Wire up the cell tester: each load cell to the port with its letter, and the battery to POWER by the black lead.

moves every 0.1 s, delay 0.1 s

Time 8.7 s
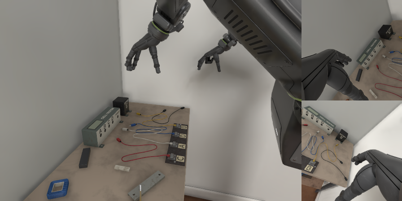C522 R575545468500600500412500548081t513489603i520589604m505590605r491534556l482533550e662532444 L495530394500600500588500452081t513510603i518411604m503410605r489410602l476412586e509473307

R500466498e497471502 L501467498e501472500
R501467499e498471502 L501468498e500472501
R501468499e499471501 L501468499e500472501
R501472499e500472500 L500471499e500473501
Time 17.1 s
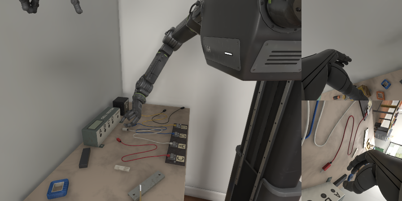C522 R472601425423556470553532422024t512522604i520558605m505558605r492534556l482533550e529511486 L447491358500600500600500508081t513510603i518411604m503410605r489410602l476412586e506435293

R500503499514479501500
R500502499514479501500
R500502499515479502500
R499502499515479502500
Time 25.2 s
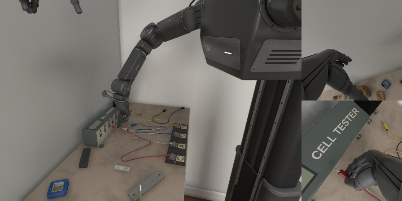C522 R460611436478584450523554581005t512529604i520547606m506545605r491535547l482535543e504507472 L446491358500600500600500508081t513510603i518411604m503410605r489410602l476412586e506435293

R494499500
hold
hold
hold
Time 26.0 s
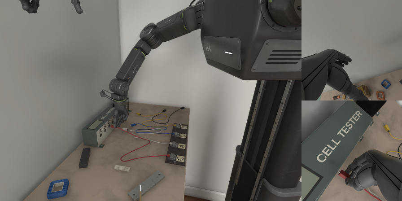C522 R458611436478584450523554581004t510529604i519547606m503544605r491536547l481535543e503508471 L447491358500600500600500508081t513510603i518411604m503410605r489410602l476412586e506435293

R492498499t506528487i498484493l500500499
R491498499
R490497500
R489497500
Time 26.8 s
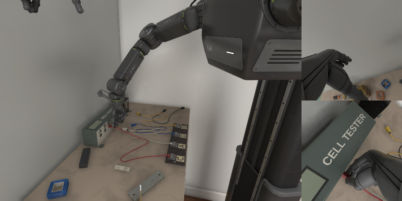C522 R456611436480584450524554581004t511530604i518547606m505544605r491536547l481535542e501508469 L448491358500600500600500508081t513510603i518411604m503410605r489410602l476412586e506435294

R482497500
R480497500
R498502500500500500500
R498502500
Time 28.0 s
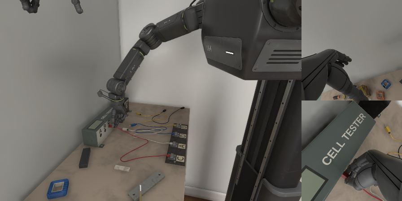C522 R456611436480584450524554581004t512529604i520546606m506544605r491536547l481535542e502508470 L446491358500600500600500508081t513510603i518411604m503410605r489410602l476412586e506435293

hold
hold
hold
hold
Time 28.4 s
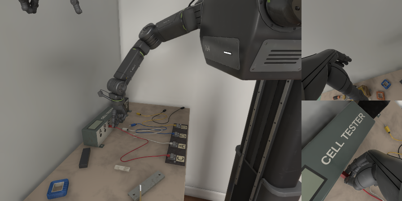C522 R456611436480584450524554581003t513529604i521547606m506543605r491536547l481535542e502508470 L446491358500600500600500508081t513510603i518411604m503410605r489410602l476412586e506435293

R502499499t504530486i496483493m497486492
Rt503524490i497487495m498490494r500500501l501500501
R502499499t501509497i500499498m499500498l501499503
R503498500t500496500i502508499m499511500r500497505l501498506
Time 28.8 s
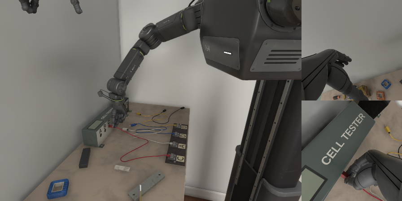C522 R456611436480584450524554581004t513529604i520547606m507544605r491536548l482535544e502508470 L446491358500600500600500508081t513510603i518411604m503410605r489410602l476412586e506435293

R507491504501500500500t500493500i501510499m498513500r500498506l500499504
R512484508502500499500t499498501i500502500m499505501r500499505
R520479511508501498500t500495500i500503500m499504500r500500503l500500501
R527480512515502497500t500496500i500503500m500503500l500500501
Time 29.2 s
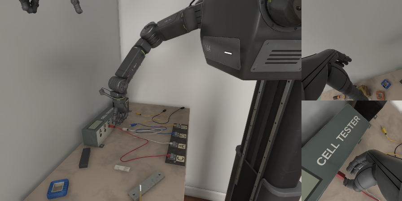C522 R460607439481586452525551582017t513525605i520554605m505554605r491534554l482533548e504505473 L447491358500600500600500508081t513510603i518411604m503410605r489410602l476412586e506435293

R533490510521502496500r500500502l500500501
R534500508524502496500i500502500r500500501l500500501
R531512505523502496500
R525518503521501496500l501500501
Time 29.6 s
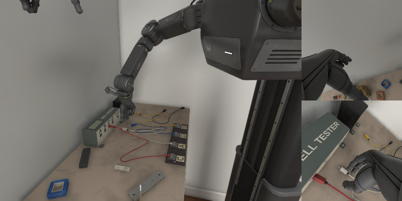C522 R470606442484595474529529591024t513521604i520558605m505557605r491534555l481533549e504505472 L447491358500600500600500508081t513510603i518411604m503410605r489410602l476412586e506435293

R516515502514501498500
hold
hold
R502500499501500500500
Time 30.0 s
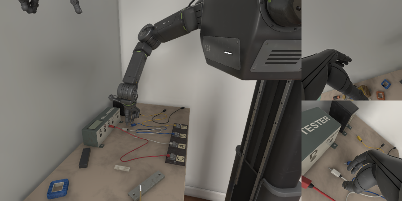C522 R474610443486598486530518594024t513521604i520558605m505557605r491534555l482533550e501509469 L446491358500600500600500508081t513510603i518411604m503410605r489410602l476412586e506435293

hold
hold
R497505500504500498500e490503488
R493511501509500497500
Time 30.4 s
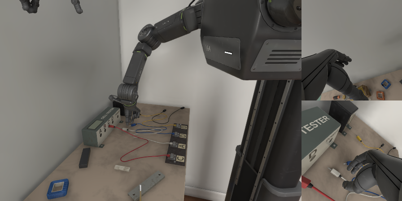C522 R474611443487598487530517594024t513521604i520558605m505557605r491534555l482533550e500509468 L447491358500600500600500508081t513510603i518411604m503410605r489410602l476412586e506435293

R491518502513499496500
R492521501515499496500t500502500i500498500m500498500
R495521500511499497500t500505499
R498517499t500502500i500498500
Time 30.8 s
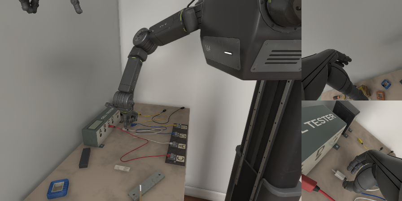C522 R471618444492600501530502596021t513523604i520556605m505556605r491534555l482533550e495515458 L446491358500600500600500508081t513510603i518411604m503410605r489410602l476412586e506435293

R500511500t500504500i500495500m500495500
R501506500i500495500
R501503500t500504500i500495500m500495500
Rt500504500i500495500m500495500
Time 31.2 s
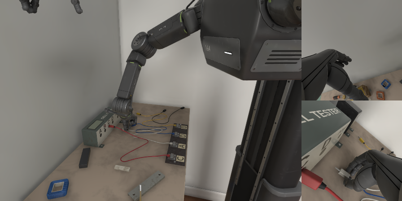C522 R471621445492600503529500596013t513526604i520552605m505552605r491534555l482533550e494518456 L447491358500600500600500508081t513510603i518411604m503410605r489410602l476412586e506435293

Rt500504500i500495500m500495500
Rt500504500i500494500m500495500
Rt500499500i500499499m500495500
Rt500503499i499497499m500499500
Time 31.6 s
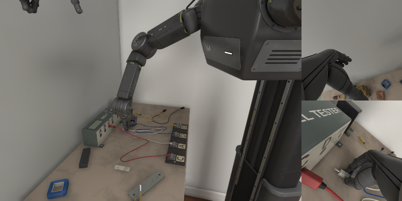C522 R471621445492600503529500596007t512527605i521548606m506546605r491534555l482533550e494518456 L447491358500600500600500508081t513510603i518411604m503410605r489410602l476412586e506435293

Rt501508498i499496499m500499499r500500499
Rt501514496i499494498m499498498r500500497l500500498
Rt502514496i498493498m499496498
Ri498492497m499494498
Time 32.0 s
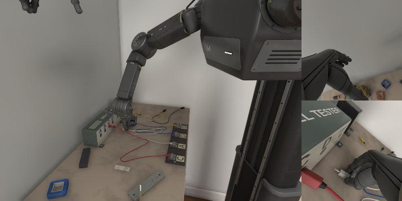C522 R471621445492600503529500596006t512529605i521547606m505547605r492534554l482533549e494518456 L447491358500600500600500508081t513510603i518411604m503410605r489410602l476412586e506435293

R501494499t502513496r500500498l501500498
R501485499498500500500r500500498
R501473494494500501500r500500498l501500498
R501462487488501501500
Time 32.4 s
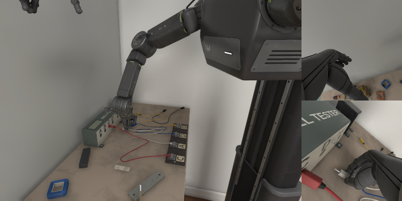C522 R471617444492600501529502596005t512529605i520547606m505546605r492534551l483533546e495515458 L446491358500600500600500508081t513510603i518411604m503410605r489410602l476412586e506435293

R501460474483501502500r500500498l500500498
R500466461480502503500
R498477449478502503500
R495488442477501503500r500501498l500501499
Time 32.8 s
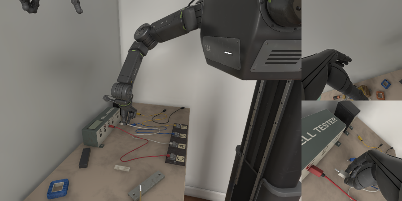C522 R470606433488597481531522593005t512529605i520547606m505546605r492533549l482534544e497508465 L447491358500600500600500508081t513510603i518411604m503410605r489410602l476412586e506435293

R489499442476501504500
R482509449477500504500
R477516463480500504500
R476518480484500503500
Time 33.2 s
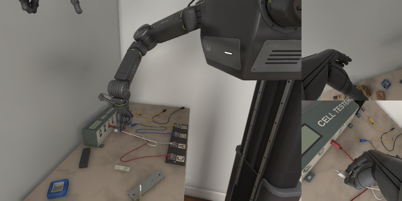C522 R466607417485590460530543585005t512529605i520547606m505546605r492534548l482534544e496509463 L447491358500600500600500508081t513510603i518411604m503410605r489410602l476412586e506435293

R480515493489500502500
R488509499
hold
R499501500499500501500
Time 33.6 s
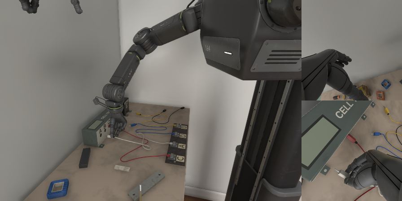C522 R459611414483584449529554579005t512529605i520547606m505546605r492534548l482535544e496513461 L447491358500600500600500508081t513510603i518411604m503410605r489410602l476412586e506435293

hold
hold
R497500501500501501500e497498497
R493500502500502501500
R490499502
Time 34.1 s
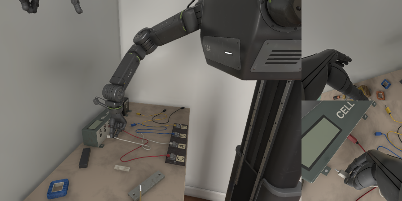C522 R458611414482584449529554579005t512529605i520547606m505546605r492534548l482535544e495513461 L447491358500600500600500508081t513510603i518411604m503410605r489410602l476412586e506435293

R490499501
R492499501500501500500
R493499501
R494499501
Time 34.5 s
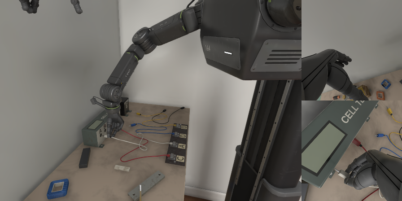C522 R455611415481584449530554578005t512529605i520547606m505546605r492534548l482535544e495513460 L447491358500600500600500508081t513510603i518411604m503410605r489410602l476412586e506435293

R494499501
hold
hold
hold
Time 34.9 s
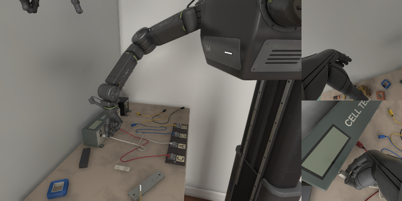C522 R453611416481584449530554578005t511529605i520547606m505546605r492534548l482535544e494513459 L447491358500600500600500508081t513510603i518411604m503410605r489410602l476412586e506435293

hold
R499499499t503517494i498491496m500493496r500501500
R497499499t504525489i497486494m500489493
R495498499t505530486i496484493m499486492
R493498500r499501499
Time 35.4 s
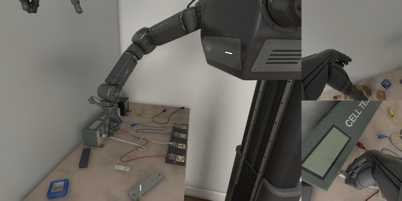C522 R453611416481584449530554578004t511529604i520546605m505546605r492535548l482535544e494513459 L447491358500600500600500508081t513510603i518411604m503410605r489410602l476412586e506435293

R491498500m497487493l500501499
R490497499t505530485
R489497499
R487497499
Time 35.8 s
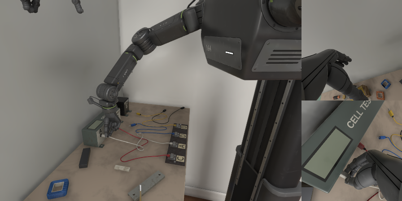C522 R452611416482584449531554579003t511530604i522546606m507546605r491536547l482535543e494513458 L447491358500600500600500508081t513510603i518411604m503410605r489410602l476412586e506435293

R486497500
R486498500
R485498500
R483498500
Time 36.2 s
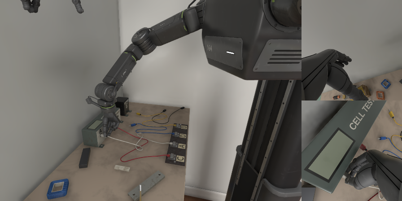C522 R451611416482584449531554579003t511530604i522546606m507546605r491536547l482535543e493513457 L447491358500600500600500508081t513510603i518411604m503410605r489410602l476412586e506435294

R481498500
R498501500500500501500
R499500500
hold
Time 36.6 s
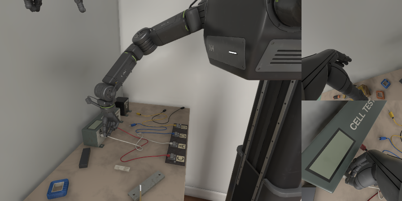C522 R451611416482584449531554579003t511530604i522546606m506546605r491536547l482535543e493514457 L449491358500600500600500508081t513510603i518411604m503410605r489410602l476412586e506435293

R497500499
hold
hold
R502498498500500503500
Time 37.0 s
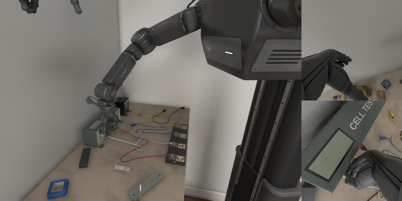C522 R451611416482584449531554578003t511530604i522546606m507545604r491536547l482535543e493513458 L447491358500600500600500508081t513510603i518411604m503410605r489410602l476412586e506435293

R506498498
R507498498
hold
hold
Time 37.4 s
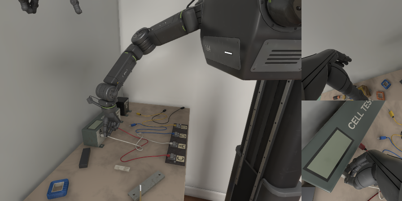C522 R452611416480584449530554578004t513530605i523546606m507545605r491536547l482535543e494513459 L446492358500600500600500508081t513510603i518411604m503410605r489410602l476412586e506435293

hold
hold
hold
R502499499t502527487i494485494m497488494l500499501
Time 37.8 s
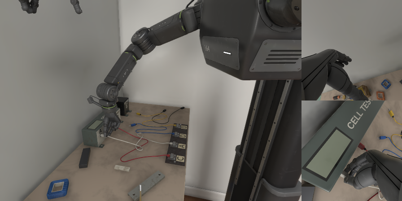C522 R452611416480584449530554578004t514530605i523547606m508545605r491536547l482535543e494513459 L446491358500600500600500508081t513510603i518411604m503410605r489410602l476412586e506435293

R501499500t501514494i496493497m497496497r500500501l501499503
Rt499498499i497505499m498507500r501499505l501498505
R502498501t499492500i497510500m499511501r501498508l501498506
R507492504t499492500i498510499m500511501
R511485510501499500500t499497501i499503500m499503501
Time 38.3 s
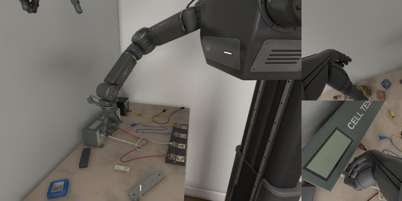C522 R452611416480584449530554578015t513526604i520553606m506553605r492534553l482533548e495512460 L447491358500600500600500508081t513510603i518411604m503410605r489410602l476412586e506435293

R517481519503493499500t500497500i500503500m499503500l500500501
R522481527507487499500
R526485534509482499500i500502500
R527490537511480500500
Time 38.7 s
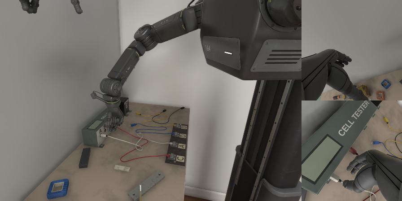C522 R458605423485586452523551583024t512522604i520558606m505558605r492534555l482533550e499507467 L447491358500600500600500508081t513510603i518411604m503410605r489410602l476412586e506435293

R528495539511479500500
R527498539511479501500
R527500539511479502500
R528500539510479503500
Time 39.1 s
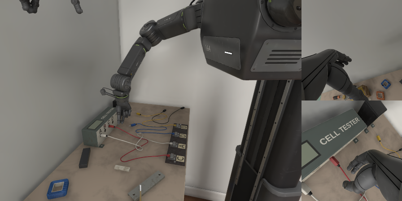C522 R466604436495591460503540592024t512521604i520558605m505558605r492534555l482533550e505504474 L447491358500600500600500508081t513510603i518411604m503410605r489410602l476412586e506435293

R528500539510479503500
R528501539510479504500
R528505539510479504500
R527509536510480505500e530502517
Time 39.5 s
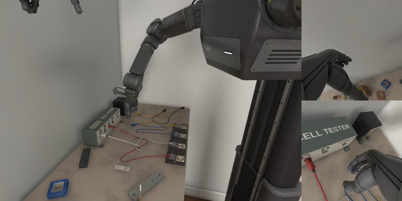C522 R476605449500595470479529593024t512521604i520558605m505558605r492534555l482533550e514502481 L447491358500600500600500508081t513510603i518411604m503410605r489410602l476412586e506435293

R522514530509482505500e525507512
R518517523507485505500
R511514514505490503500
hold
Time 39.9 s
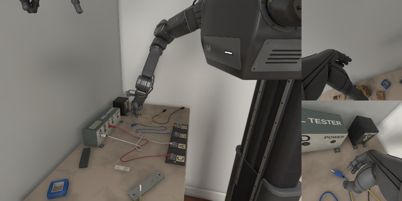C522 R483609459500598479459519589024t512521604i520558605m505558605r492534555l482533550e521504484 L447491358500600500600500508081t513510603i518411604m503410605r489410602l476412586e506435293

hold
hold
hold
hold
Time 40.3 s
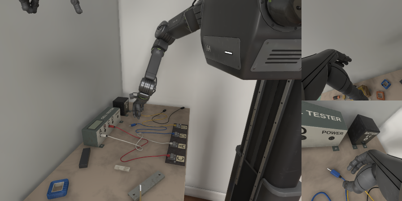C522 R483611460500598481457518588024t512521604i520558605m505558605r492534555l482533550e521504484 L446491358500600500600500508081t513510603i518411604m503410605r489410602l476412586e506435293

R498505497504499502500
R495511494507498504500
R494519491511496506500e461513473
R495522492512496508500t500502500i500498500m500498500e442510457
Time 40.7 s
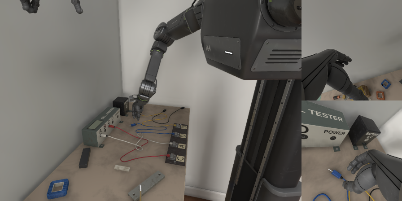C522 R482614459498599486455511589024t512521604i520558605m505558605r492534555l482533550e517507481 L447491358500600500600500508081t513510603i518411604m503410605r489410602l476412586e506435293

R494519496511497507500t500505499i500497499m500497499e447506459
R495514500t500502500i500497500m500498500e468508471
R498509501t500504500i500495500m500495500
R501506501
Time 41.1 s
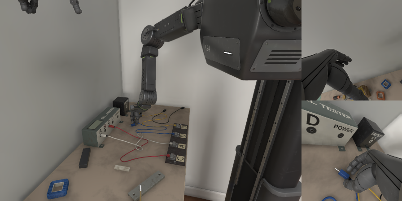C522 R480620458492600495452500588018t513524604i520554605m505555605r492534555l482533550e504510471 L446491358500600500600500508081t513510603i518411604m503410605r489410602l476412586e506435293

Rt500503500i500495500m500495500
Rt500503500i500495500m500495500
Rt500503500i500495500m500495500
Rt500503500i500494500m500495500
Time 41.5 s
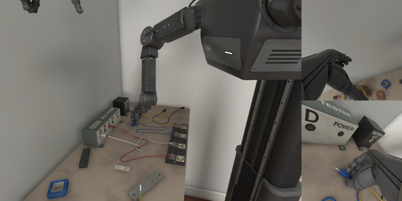C522 R480621459492600496452500588009t513527604i520549606m505548605r492534555l482533550e503510470 L447491358500600500600500508081t513510603i518411604m503410605r489410602l476412586e506435293

Rt500499500i500499500m500495500
Rm500495500
Rt501505499i499496499m500500499
Rt501511497i499494498m500499499r500500499l500500499
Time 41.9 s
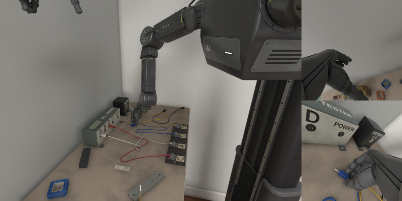C522 R480621458492600496452500588008t513526605i520547606m505545605r492534555l482533550e503510470 L447491358500600500600500508081t513510603i518411604m503410605r489410602l476412586e506435293

Rt501515496i499492498m500498498r500500497l500500498
Ri498492497m500496498l501500498
R501495498499500500500m499495498l501500498
R500488497498502499500r500500498l501500498e508494510
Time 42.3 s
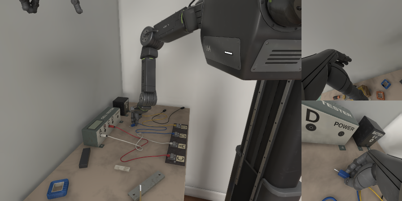C522 R480621458492600496452500588005t512528604i520546606m506546605r492534553l483533548e503510471 L447491358500600500600500508081t513510603i518411604m503410605r489410602l476412586e506435293

R499483495496506497500t502513496i498492497r500500498l500500498e513491515
R497482492493512495500e515491516
R496484489490516494500r499500498l500500498e513493513
R495487486488519494500e511496510
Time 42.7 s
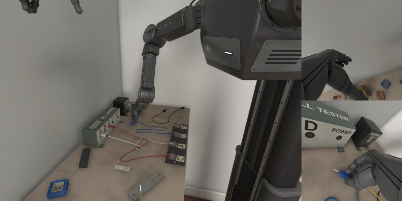C522 R479616456496599490462508592005t512528604i520546606m505545605r492534550l482533546e508508475 L447491358500600500600500508081t513510603i518411604m503410605r489410602l476412586e506435293

R494489484487519495500r500500498l500501498e508497507
R494491482486520495500
R494492482486520496500
R494494482485520496500r500501499l500501499
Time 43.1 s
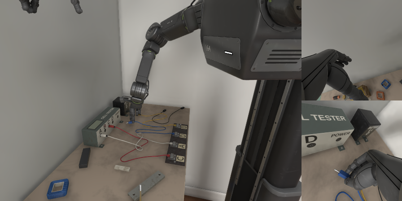C522 R478613451498597477481522596005t512528604i520546606m505545605r492533549l482534544e510507477 L447491358500600500600500508081t513510603i518411604m503410605r489410602l476412586e506435293

R493495483485519497500
R491496484485519498500
R488497487485519499500
R486498491486519500500r499501499l500501499
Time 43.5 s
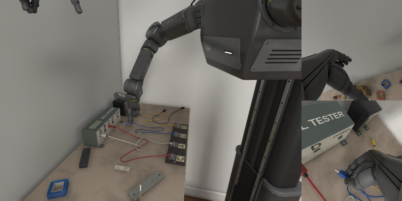C522 R474611445493592461505540592005t512528604i520546606m505545605r492534548l482534543e510506477 L447491358500600500600500508081t513510603i518411604m503410605r489410602l476412586e506435293

R483499496486519501500
R482499500487517501500
R485500503490514502500
R490499502
